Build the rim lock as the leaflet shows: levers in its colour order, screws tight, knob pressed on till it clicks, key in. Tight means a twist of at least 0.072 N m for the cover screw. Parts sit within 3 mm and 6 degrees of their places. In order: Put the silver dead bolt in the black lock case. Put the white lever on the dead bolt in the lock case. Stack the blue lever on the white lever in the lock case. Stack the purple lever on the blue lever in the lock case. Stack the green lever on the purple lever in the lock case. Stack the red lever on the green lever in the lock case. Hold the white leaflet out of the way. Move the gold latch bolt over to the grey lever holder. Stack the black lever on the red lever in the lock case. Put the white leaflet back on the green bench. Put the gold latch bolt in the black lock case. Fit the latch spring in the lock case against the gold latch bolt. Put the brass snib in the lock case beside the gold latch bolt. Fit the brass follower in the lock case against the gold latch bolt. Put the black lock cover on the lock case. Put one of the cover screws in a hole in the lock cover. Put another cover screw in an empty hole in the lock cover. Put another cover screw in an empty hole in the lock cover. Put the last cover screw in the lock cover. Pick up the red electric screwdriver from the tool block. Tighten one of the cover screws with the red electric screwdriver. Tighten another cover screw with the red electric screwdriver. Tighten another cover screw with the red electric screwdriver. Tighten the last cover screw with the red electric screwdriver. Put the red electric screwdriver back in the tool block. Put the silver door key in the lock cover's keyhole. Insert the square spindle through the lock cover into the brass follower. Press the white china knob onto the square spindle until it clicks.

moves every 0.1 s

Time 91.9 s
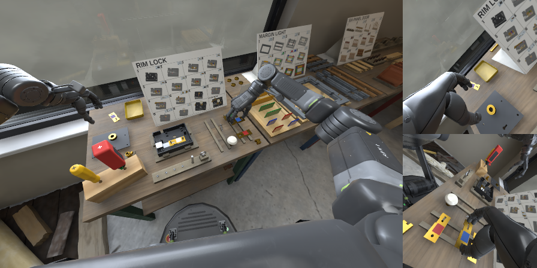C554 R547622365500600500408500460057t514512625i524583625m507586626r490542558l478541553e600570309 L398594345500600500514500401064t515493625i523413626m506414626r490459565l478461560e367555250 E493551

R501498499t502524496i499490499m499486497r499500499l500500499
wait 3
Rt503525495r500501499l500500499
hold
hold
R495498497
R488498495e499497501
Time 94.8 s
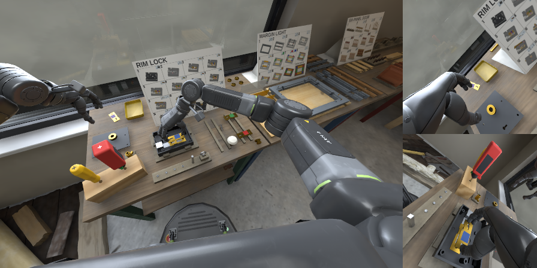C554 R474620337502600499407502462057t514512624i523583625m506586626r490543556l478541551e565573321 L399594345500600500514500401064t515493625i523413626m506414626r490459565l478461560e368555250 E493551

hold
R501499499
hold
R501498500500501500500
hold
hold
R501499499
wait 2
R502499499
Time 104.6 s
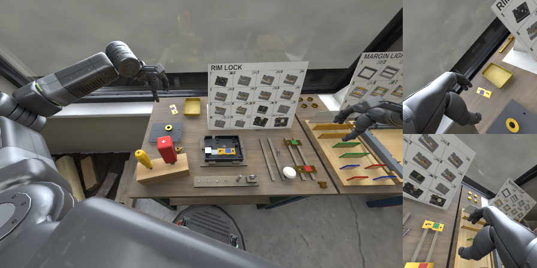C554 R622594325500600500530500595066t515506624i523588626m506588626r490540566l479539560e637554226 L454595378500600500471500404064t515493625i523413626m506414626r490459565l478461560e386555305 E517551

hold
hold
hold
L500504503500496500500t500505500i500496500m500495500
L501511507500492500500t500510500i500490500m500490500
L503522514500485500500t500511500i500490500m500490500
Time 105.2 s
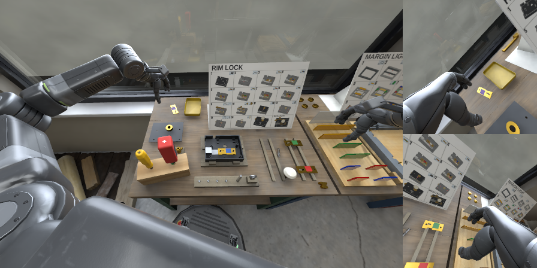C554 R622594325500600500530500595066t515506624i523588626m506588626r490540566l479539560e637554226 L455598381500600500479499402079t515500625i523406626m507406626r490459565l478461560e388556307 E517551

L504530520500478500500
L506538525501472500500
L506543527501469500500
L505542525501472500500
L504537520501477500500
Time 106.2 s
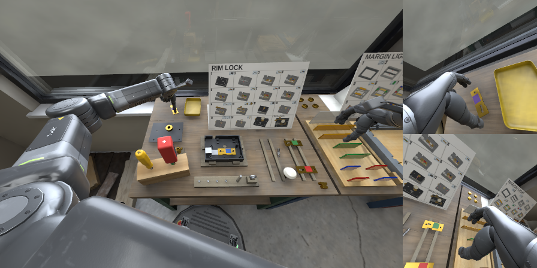C554 R622594325500600500530500595066t515506624i523588626m506588626r490540566l479539560e636554226 L458628396500600500537500407087t515505625i523402626m507403626r490459565l478461560e408570320 E517551

hold
L500499499
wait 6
L499498499
hold
hold
hold
L499500499
L498501499
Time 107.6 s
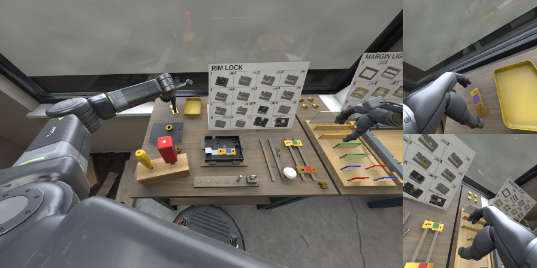C554 R622594325500600500530500595066t515506624i523588626m506588626r490540566l479539560e636554226 L458628396500600500537500407087t515505625i523402626m507403626r490459565l478461560e408570320 E517551

L498503499499500500500
L499505499
L499505500
L499505500
L500505499
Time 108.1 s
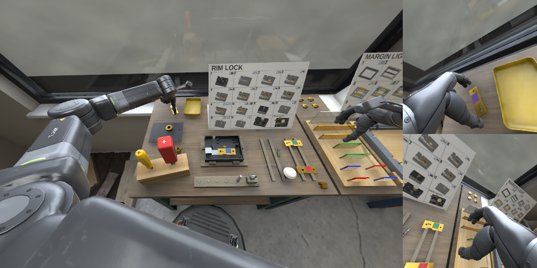C554 R622594325500600500530500595066t515506624i523588626m506588626r490540566l479539560e636554226 L457631396500600499537500407087t515505625i523402626m507403626r490459565l478461560e408571320 E517551

L500505499
L500504499
L499505499
L500505499
L499505499
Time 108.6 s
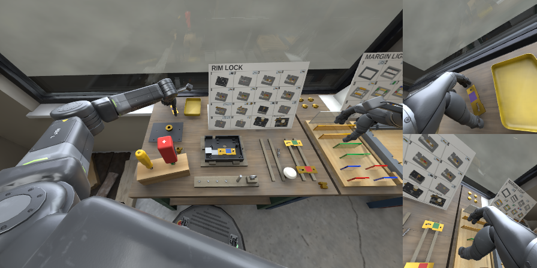C554 R622594325500600500530500595066t515506624i523588626m506588626r490540566l479539560e636554226 L457633396500600500537500407087t515505625i523402626m506403626r490459565l478461560e409572320 E517551

L499504499
L499499499m500499500
hold
hold
hold
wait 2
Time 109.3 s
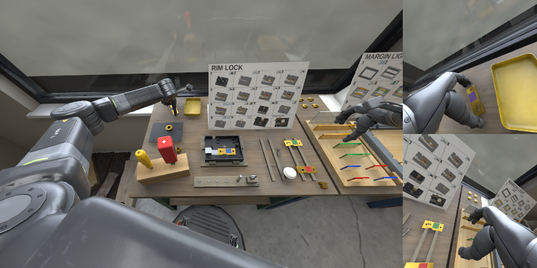C554 R622594325500600500530500595066t515506624i523588626m506588626r490540566l479539560e636554226 L457634396500600500537500407088t515505625i523402626m506402625r490459565l478461560e409572320 E517551

Lt500496500i500504500m500505500
hold
Lt500496500i500504500m500505500
Lt500497500i500504500m500505500
Lt500497500i500504500m500505500
Lt500497500i500504500m500505500
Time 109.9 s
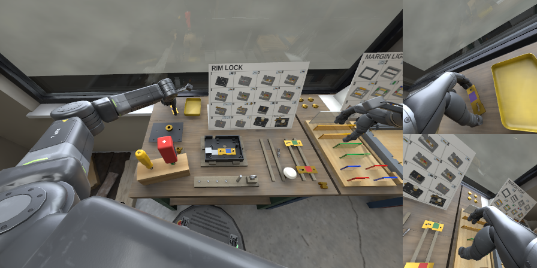C554 R622594325500600500530500595066t515506624i523588626m506588626r490540566l479539560e636554226 L457634396500600500537500407074t515499625i523409626m506409625r490459565l478461560e409572320 E517551

Lt500497500i500504500m500505500
Lt500497500i500504500m500505500
Lt500497500i500504500m500505500
Lt500499500i500501500m500501500
Lt500494500i500502500m500503500r500500499l500499499
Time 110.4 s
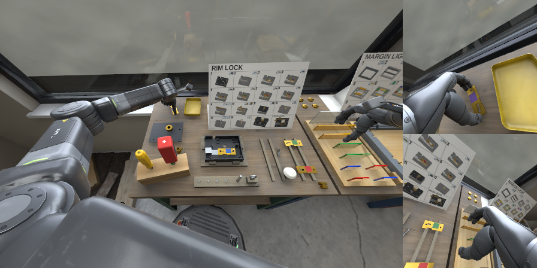C554 R622594325500600500530500595066t515506624i523588626m506588626r490540566l479539560e636554226 L457633396500600500537500407066t515495625i523414626m506414625r490459565l478461560e409572320 E517551

L499501499t500492500i500503500m500504500r500500498l501499498
Lt500491500i500504500m500505499r500500497l501500497
Lt500491500i500506500m500507499r500500497l500500497
Lt500490499i500506499m500507499
Lt500489499i500506499m500508499r500499498l500499498
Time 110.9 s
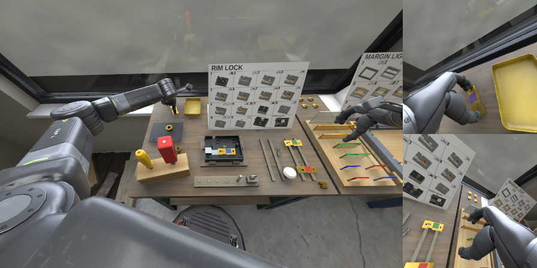C554 R622594325500600500530500595066t515506624i523588626m506588626r490540566l479539560e636554226 L457633396500600500537500407058t515490625i523419625m506416625r490459561l478460556e409572320 E517551

Lt500488499
L500501499t501487499i500505500m500509499r500499498
Lt501485499i500506500l500500499
L499498499
L499497499t501483498m500511498r500500499l500499499
L500494499t501482498i499507499l500499499
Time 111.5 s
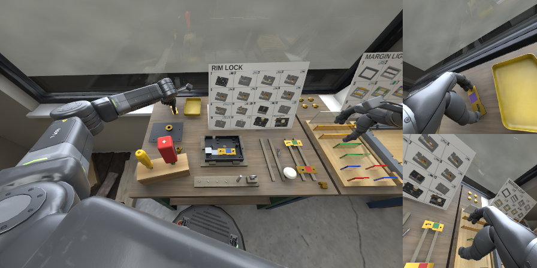C554 R622594325500600500530500595066t515506624i523588626m506588626r490540566l479539560e636554226 L457633396500600499537500407058t514490625i524419625m507416625r490458559l478459554e409572319 E517551

L500489499t502480498i499508499m499512498r499499498
L500484499
L500483499t502478497i499509499m499513497l500500499
L500485500t502477497r500500499
L499488500t502475496i499510499m500514497l501500499
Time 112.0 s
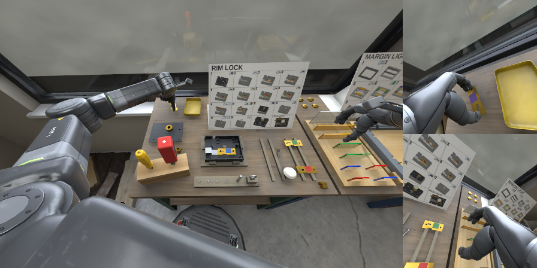C554 R622594325500600500530500595066t515506624i523588626m506588626r490540566l479539560e636554226 L457626396500600500537500407058t514490625i523419625m506417625r490458557l478459552e408570320 E517551

L499492500
hold
hold
Lr500499499l500499499
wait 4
L503495495500503500500
L507490490500507500500
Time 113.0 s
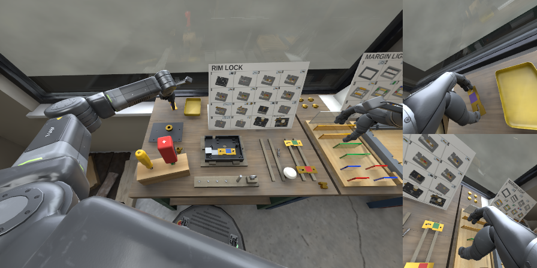C554 R622594325500600500530500595066t515506624i523588626m506588626r490540566l479539560e636554226 L458625396500600499536499407057t514490625i523419625m506417625r490457556l478458551e407569320 E517551

L514482484500512500500
L520476478500516499500
L526470472500521499500
L529469467500525500500e489486496
L533472464500527500500e491487497
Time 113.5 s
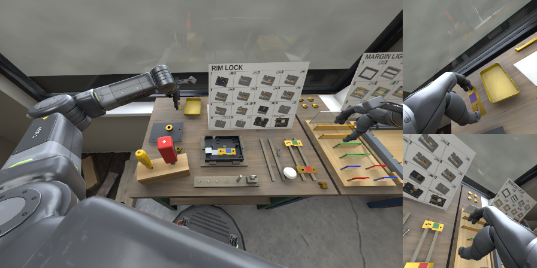C554 R622594325500600500530500595066t515506624i523588626m506588626r490540566l479539560e636554226 L469613384500600500505500400057t514490625i523419625m506417625r490457556l478458551e402565317 E517551

L535477462500529500500e494491498
L537486460500530500500e497496499
L537492459499531500500
L539497458499531499500
L539498458499532499500
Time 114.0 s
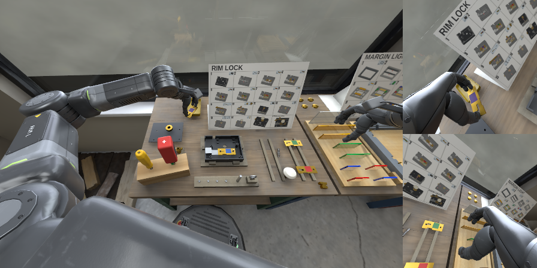C554 R622594325500600500530500595066t515506624i523588626m506588626r490540566l479539560e636554226 L488606364500600500453500412057t514490625i523419625m506416625r490457556l478458551e401563318 E517551

L539499458500532500500
L539500457500532500500
L539502457499532499500e519501511
L539505458499532499500
L538509460500531500500
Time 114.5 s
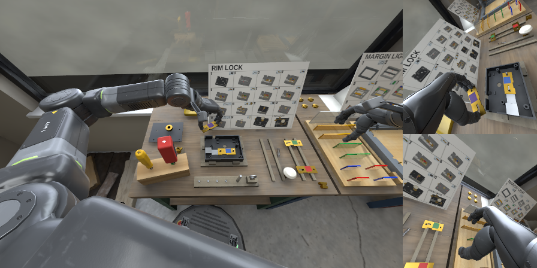C554 R622594325500600500530500595066t515506624i523588626m506588626r490540566l479539560e636554226 L509607342499600500412499452057t514490625i523419625m506416625r490457556l478458551e410564323 E517551

L536513461500529500500
L533516464499527499500
L527517470499522499500
L518516479500515500500
L510514487500510500500
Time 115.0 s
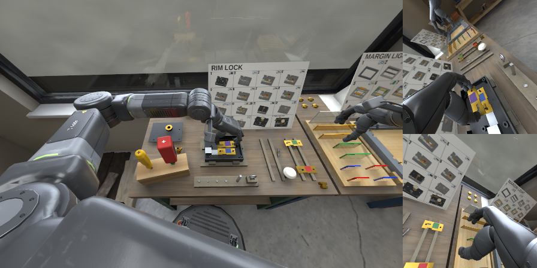C554 R622594325500600500530500595066t515506624i523588626m506588626r490540566l479539560e636554226 L525616326499600500400499493057t514490625i523419625m506416625r490457556l478458551e423570327 E517551

L504512493
L500511497
L499507499
L499503500
L499501500
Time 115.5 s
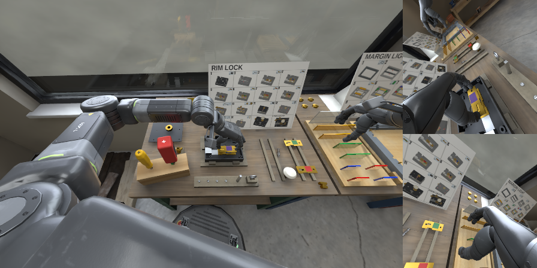C554 R622594325500600500530500595066t515506624i523588626m506588626r490540566l479539560e636554226 L526621324499600500400499497057t514490625i523419625m506416625r490457556l478458551e424573326 E517551

hold
hold
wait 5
L499499500
L500501501500501500500
L500502501499501500500
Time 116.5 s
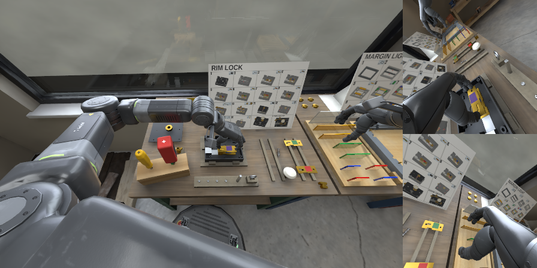C554 R622594325500600500530500595066t515506624i523588626m506588626r490540566l479539560e636554226 L527621324499600499400499498057t514490624i523419625m506416625r490457556l478458551e425573327 E517551

L499503500
L499503500
L499504499
L499504499
L499503500
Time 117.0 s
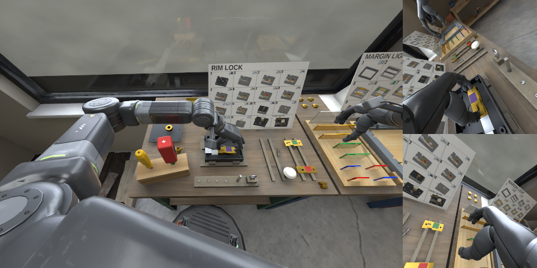C554 R622594325500600500530500595066t515506624i523588626m506588626r490540566l479539560e636554226 L527624324499600499400499498057t514490624i523419625m506417625r490457556l478458551e425574326 E517551

L499502500
hold
hold
L499499499
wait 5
E492500
E468500
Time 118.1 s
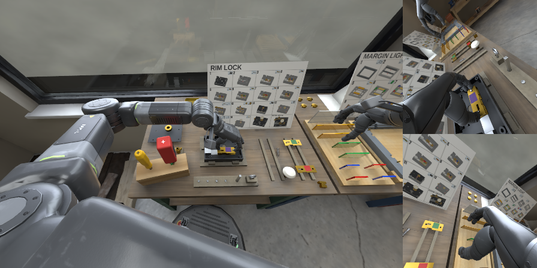C554 R621594327500600500529500596066t515506624i523588626m506588626r490540566l479539560e636554228 L525624325499600499400499497057t513490624i523419625m507417625r490457556l478458551e423575325 E517551

E437500
E410500
E402500
E416500
E446500
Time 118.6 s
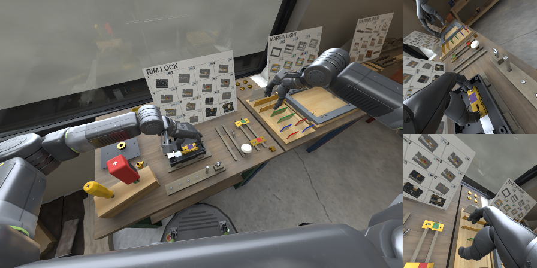C554 R572594368500600500486500599066t515506624i523588626m506588626r490540566l479539560e627554285 L485624327500600498410499455057t513490624i523419625m507417625r490457556l478458551e393575284 E492551

hold
hold
hold
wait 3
Rt500496500i500503500m500503500 Lt503476497
Rt500491500i500509500m500509500 Lt502483498i500505499m500509498r500501502l501501502
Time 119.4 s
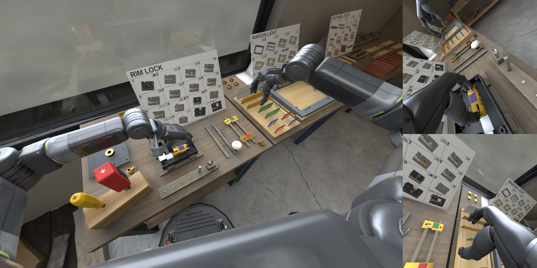C554 R564594372500600500480500598068t515506624i524588626m506588626r490540566l479539560e623554292 L480624326500600498413499450057t513490624i523419625m507417625r490457556l478458551e390575278 E489551

Rt500490500i500510500m500510500 Lt502495500i500498500m500502499r500501504
Lt502502500i500494500m500497500r500502505l501502507
Lt501503500i500493500m500496500r500501504
Lt501504500i500496500l500501504
Lr500500502l500501502
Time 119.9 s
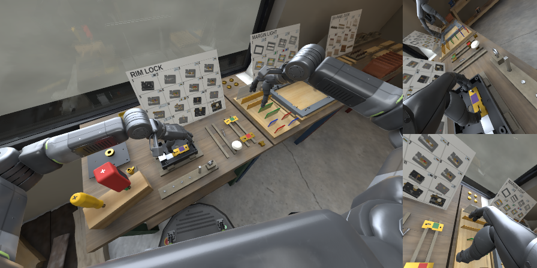C554 R564594372500600500480500598088t515496624i524598626m506598626r490540566l479539560e623554292 L480624326500600498413499450065t515493624i524413625m507413625r490459562l479460558e390575278 E489551

Lt500501500r500500502
Lr500500502
Lr500500502
R499499499500499500500
R498500499500496500500
R496502499500492500500 Lr500501501
R493506499500485500500
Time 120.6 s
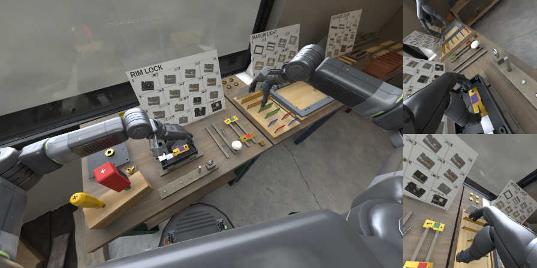C554 R563595372500600499475501597088t515495624i524598626m506598626r490540566l479539560e623554292 L480624326500600498413499450066t515494624i523413625m507413625r490459565l479461559e390575278 E489551

R490509499501478500500 L499498499
R488512499501471500500 L499495499
R487513499500468500500 L499491499
R486514499500466500500 L499484499e499489504
R485515499500466500500 L498478500
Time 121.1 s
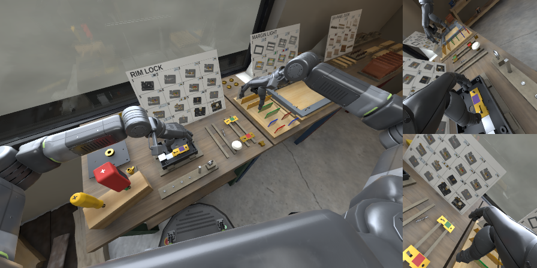C554 R557601372500600499431501573088t515495624i524598626m506598626r490540566l479539560e621557294 L480621325500600498413499450066t515494624i523413625m507413625r490460566l479461559e390573278 E489551

R485515499501466500500 L494474500500498500500
R486514499501466500500 L486474501500494500500
R486514499500465500500 L474476503500490500500
R486514499500465500500e476509523 L464481504500486500500
R486515499500466500500e474508522 L454486505500482500500
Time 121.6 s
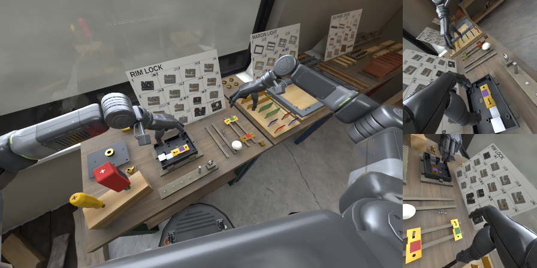C554 R550610372500600499402500519088t515496624i524598626m506598626r490540566l479539560e612563304 L470609327500600498421499439066t515494624i523413625m507413625r490460566l479461559e383566274 E489551

R486515499501466500500e470508524 L448488506500480500500
R486515499501467500500e467509524 L445489507500479500500
R488515500500469500500e466507522 L446490507500478500500
R490516499500473500500 L445490507501478500500
R492517499500479500500 L445489506501478500500
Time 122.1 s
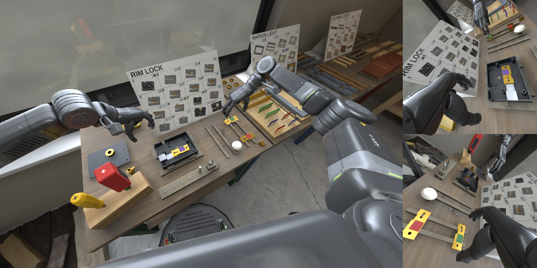C554 R544619372500600500407500464088t515496624i524598626m506598626r490540566l479539560e596567315 L443604331501600499449500414066t515494624i523413625m507413625r490460566l479461559e372561257 E489551

R495515499500487500500 L446489506500479501500
R498514499500494500500 L446489507500478501500
R500510499501498500500 L446490507500479501500
R500507499 L446489506500478500500
L446489506500478500500
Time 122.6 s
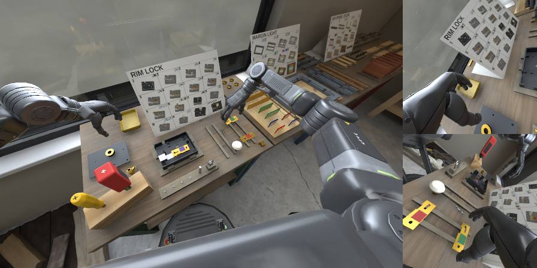C554 R543625372499600500412500452088t515496624i524598626m506598626r490540566l479539560e591570317 L414599335501600499486499401066t515494624i523413625m507413625r490460566l479461559e368557245 E489551

R500500500 L447490507501479501500e496491488
L452491506500481501500
L462492505500485501500
L473493503500489500500
L483495501501493500500
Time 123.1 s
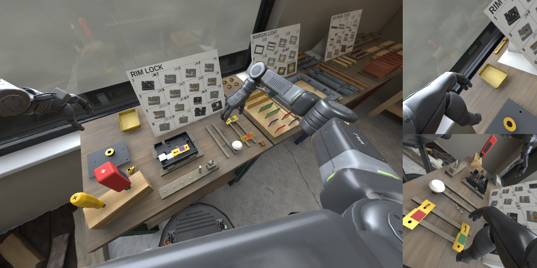C554 R543625373500600500412500452088t515496624i524598626m506598626r490540566l479539560e591570317 L392595338501600500517500401066t515494624i523413625m507413625r490460566l479461559e366554240 E489551

L493497500
L498499500500499501500
R501499499
hold
hold
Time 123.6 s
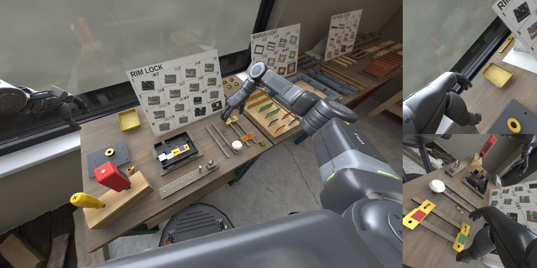C554 R543625373500600500412500452088t515496624i524598626m506598626r490540566l479539560e591570317 L390594338500600500519500402066t515494624i523413625m507413625r490460566l479461559e366554240 E489551

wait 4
L501498499
L502498499
hold
hold
hold
R501500500
R501503501500499499500
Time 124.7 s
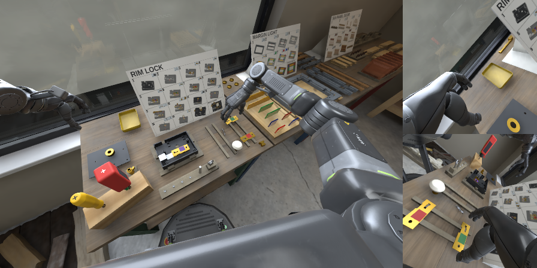C554 R543626373500600500412500452088t515496624i524598626m506598626r490540566l479539560e591570317 L390594338500600500519500402066t515494624i523413625m507413625r490460566l479461559e366554240 E489551

R501507501
R500511501
R501511500
R501508499
hold
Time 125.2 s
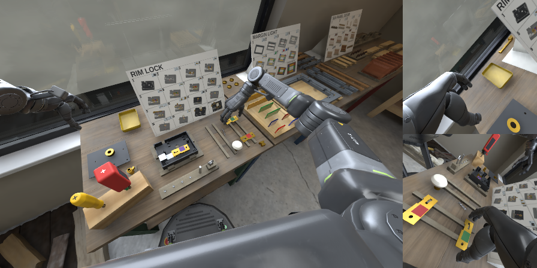C554 R543631373501600500412501452088t515496624i524598626m506598626r490540566l479539560e589572318 L390594338500600500519500402066t515494624i523413625m507413625r490460566l479461559e366554240 E489551

hold
L500499499
hold
Rt500503500i500498500m500498500
Rt500505500i500496500m500496500
Rt500505500i500496500m500496500
Rt500505500i500496500m500495500
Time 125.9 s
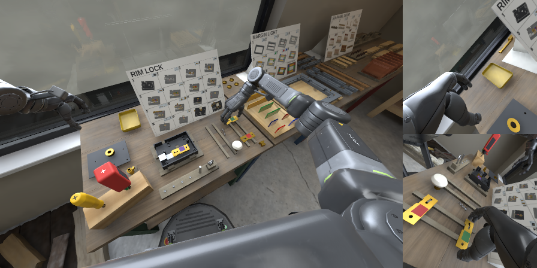C554 R543631373501600500412501452078t515501624i523594626m506594626r490540566l479539560e589572318 L390594338500600500519500402066t515494624i523413625m507413625r490460566l479461559e366554240 E489551

Rt500505500i500496500m500495500
Rt500505500m500495500
Rt500505500i500496500m500495500
Rt500505500m500495500
Rt500499500i500496500m500501500
Rt500499500i500496500
Ri500501500
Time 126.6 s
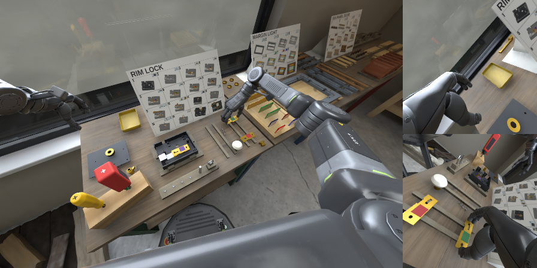C554 R543630373500600500412501452068t515506624i523587626m506590626r490540566l479539560e589572318 L390594338500600500519500402066t515494624i523413625m507413625r490460566l479461559e366554240 E489551

Rt500509500i500498500m500494499r500500499l500500499
Rt500511500i500497500r500500497l500500498
Rl500500497
Rt501509499i500495500m500495500r500500497
Rt501510499i500495500m500494500r500500497l500501498
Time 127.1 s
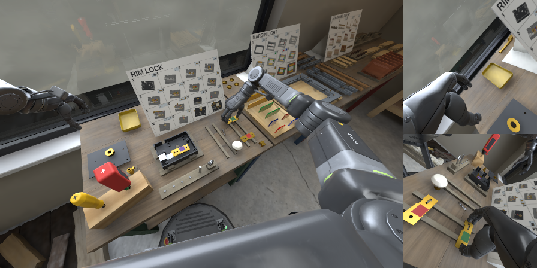C554 R543630373500600500412500452058t515512624i524584626m506586625r490540563l479539557e589572318 L390594338500600500519500402066t515494624i523413625m507413625r490460566l479461559e366554240 E489551

Rt501511499i500495500m500493500r500501498
Rt501512499m500492499r500501498l500501498
R500499499500499500500t501513499i500496500
R500496499t501514499i499495500m500491499r500501498
R500490499t501516498l500500499
R501485499t501517498i499494500m499490499
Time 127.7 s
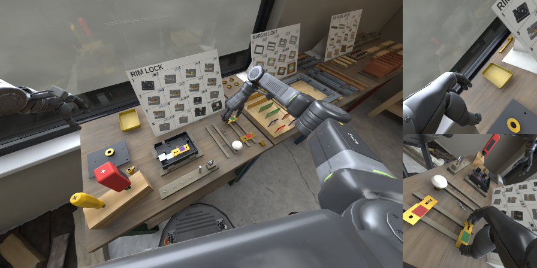C554 R543629373500600500413500451058t515512625i523583626m507586625r490542559l478540554e589571318 L390594338500600500519500402066t515494624i523413625m507413625r490460566l479461559e366554240 E489551

R501483499
R501483499t501519497i500492499m500489498r500500499l500501499e503490501
R500487500
R500491500t502521497i500491499m500488498r499501498l500501499
Rt502523496m499487497l501500499
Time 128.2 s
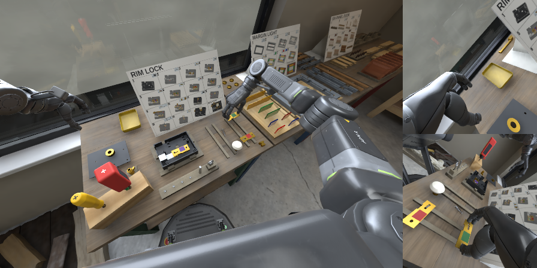C554 R543623373500600500413500451057t514512624i524583625m507586626r490542558l478541553e590568318 L390595338500600500519500402066t515494624i523413625m507413625r490460566l479461559e366554240 E489551

hold
R501499499t503525495i499490499m499486497r500500499l500500499
hold
hold
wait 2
R496498495
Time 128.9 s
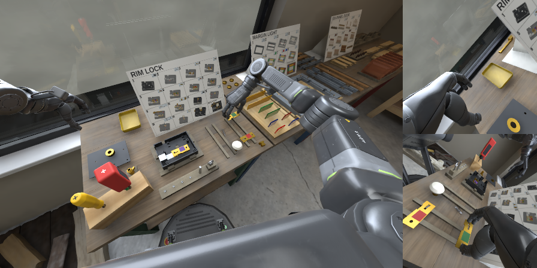C554 R543622373500600500413500451057t514513624i523583625m507586625r490542557l478541552e590568318 L390595338500600500519500402066t515494624i523413625m507413625r490460566l479461559e366554240 E489551

R490497491
R480496484
R472495478500501500500
R464494471
R460494467499501500500e503502498
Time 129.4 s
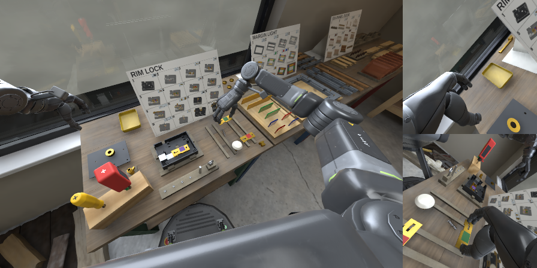C554 R529620363501600500412501452057t514513624i523583625m507586625r490542557l478541552e593569316 L390595338500600500519500402066t515494624i523413625m507413625r490460566l479461559e366554240 E489551

R456494465e498501501
R456493465e495501502
R456493465500500500500
R457493465500501500500
R456494465
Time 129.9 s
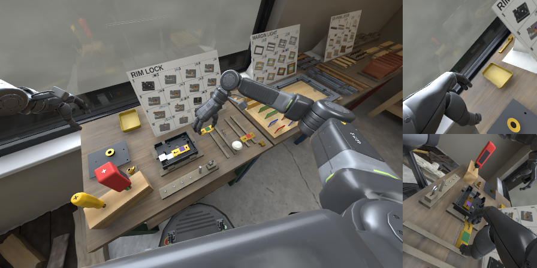C554 R506618345502600500412501453057t514513624i523583625m507586625r490542557l478541552e590570318 L390595338500600500519500402066t515494624i523413625m507413625r490460566l479461559e367554240 E489551

R456494466
R457493466499500500500e478500510
R458493466e476498510
R464496470500501500500
R470499475
